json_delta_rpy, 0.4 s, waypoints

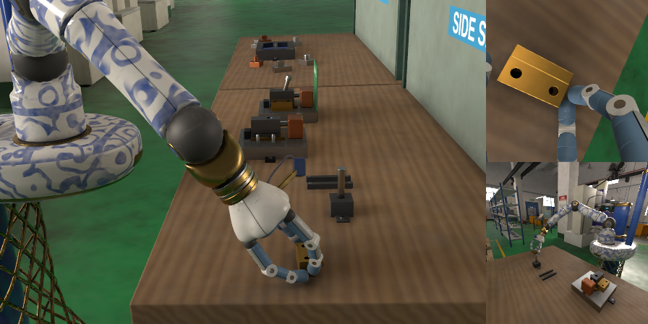R 594 -371 21, 57 7 -82, 12 -99 0, 54, tips 0 -85 145, 9 5 146, -9 5 146. Base. Camera 609 -1087 449, -13 93 -35, 99 12 -5

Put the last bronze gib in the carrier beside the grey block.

{"arm": {"position": {"x": -0.1, "y": 0.1, "z": 0.0}, "grip": 0.20, "thumb": {"thumb_x": 0.0, "thumb_y": 26.7, "thumb_z": 6.1}, "index": {"index_x": 0.3, "index_y": -0.3, "index_z": -0.1}, "middle": {"middle_x": -0.2, "middle_y": -0.2, "middle_z": -0.3}}, "base": {"forward": -0.1, "left": -0.1, "turn_left": 0.0}}
